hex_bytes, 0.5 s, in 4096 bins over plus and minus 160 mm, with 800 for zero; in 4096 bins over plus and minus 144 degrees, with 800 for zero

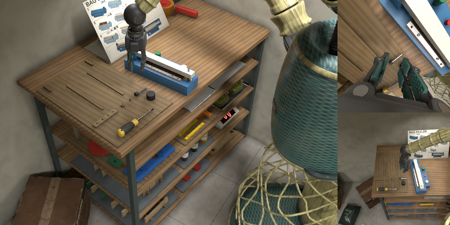R -128 1140 1441, -1 100 -7, 100 0 -9, 34. Base. Camera 1276, 0 70 71, 100 0 0

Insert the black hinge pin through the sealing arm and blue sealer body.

4FC78CA1082C7DB9B3B31800800800
